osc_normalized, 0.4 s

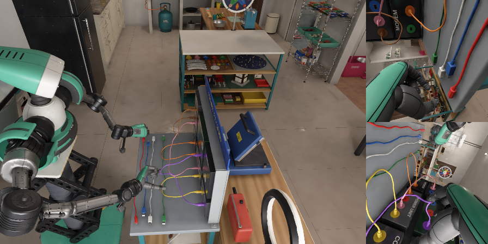R 524 -183 953, 89 23 -39, -25 97 1, 60, tips 15 -6 124, 15 95 127, 7 43 74, -10 40 66, -22 39 60. L 407 254 842, 6 77 -64, -100 4 -5, 11, tips 15 -28 125, 15 -65 125, 6 -44 75, -10 -40 66, -21 -39 60. Base. Camera 566 -889 1840, 5 78 -62, 100 -6 2

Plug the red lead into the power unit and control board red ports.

[-0.131, 0.061, 0.048, 0.000, 0.000, 0.000, -0.25, 0.000, 0.000, 0.000, 0.000, 0.000, 0.000, 0.000, 0.000, 0.000, 0.000, 0.000, 0.000, 0.000, 0.000, 0.000, 0.000, 0.000, 0.000, 0.000, 0.000, 0.000, 0.76, 0.000, 0.000, 0.000, 0.000, 0.000, 0.000, 0.000, 0.000, 0.000, 0.000, 0.000, 0.000, 0.000, 0.000, 0.000, 0.000, 0.000, 0.000]
